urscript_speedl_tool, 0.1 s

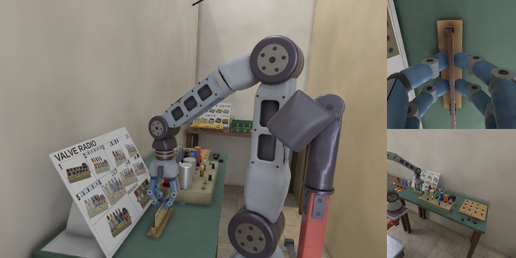R -82 385 766, 1 100 0, 98 -1 -17, 3, tips 19 -9 147, 18 9 147, -18 10 147, -18 -10 147. Base. Camera 426, 1 18 98, 100 -4 0

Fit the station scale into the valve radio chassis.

speedl(in_tool([0.000, 0.001, -0.090, 0.00, 0.00, 0.00]), a=5)
rq_move(255)
set_thumb([0.003, 0.065, -0.041])
set_index([0.000, -0.076, -0.051])
set_middle([0.000, -0.087, -0.062])
set_ring([0.000, 0.082, -0.061])
set_base([0.000, 0.000, 0.00])
